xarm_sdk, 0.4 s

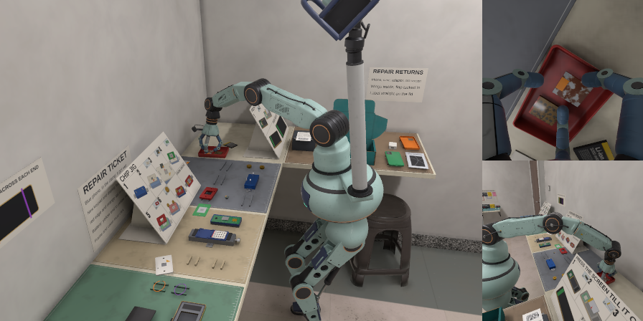R 493 -463 21, 17 14 -97, -19 -97 -18, 56, tips 0 -36 137, 31 18 137, -31 18 138. Base. Camera 349 1400 897, -1 -89 -45, -100 3 -3
arm.set_servo_cartesian([493.0, -463.1, 20.9, -169.7, -8.1, -12.8])
arm.set_gripper_position(334)
arm.move_thumb(0.0, -35.5, 137.4)
arm.move_index(31.3, 17.9, 137.5)
arm.move_middle(-31.1, 18.3, 137.6)
base.move(0.0, 0.0, 0.0)

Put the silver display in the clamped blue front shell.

arm.set_servo_cartesian([493.1, -463.1, 40.4, -169.9, -8.1, -12.5])
arm.set_gripper_position(336)
arm.move_thumb(0.0, -35.8, 137.3)
arm.move_index(31.6, 18.3, 137.4)
arm.move_middle(-31.6, 18.4, 137.4)
